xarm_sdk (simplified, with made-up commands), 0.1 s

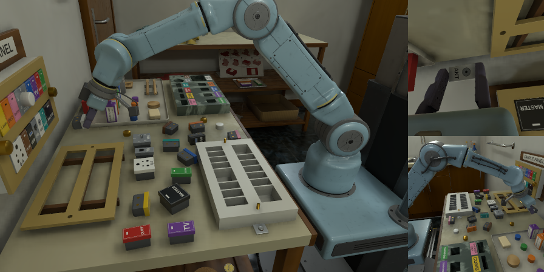R 745 -81 70, 49 2 -87, -6 100 -1, 43. Camera 576 600 388, -17 -86 -48, -98 19 2
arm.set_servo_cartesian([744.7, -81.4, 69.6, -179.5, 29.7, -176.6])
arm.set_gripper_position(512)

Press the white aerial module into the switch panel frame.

arm.set_servo_cartesian([701.6, -60.1, 78.1, -179.8, 26.7, -179.7])
arm.set_gripper_position(399)
